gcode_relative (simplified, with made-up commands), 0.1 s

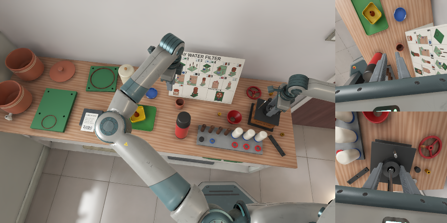R 589 -176 810, 0 0 -100, 94 -33 0, 49. L 632 356 1000, 0 0 -100, 94 -33 0, 25. Base. Camera 140 375 1827, 40 0 -92, -1 -100 0

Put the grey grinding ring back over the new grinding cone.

T1 G91 G1 X0.3 Y-0.5 Z-0.5 A0.0 B0.0 C0.0 S59.8
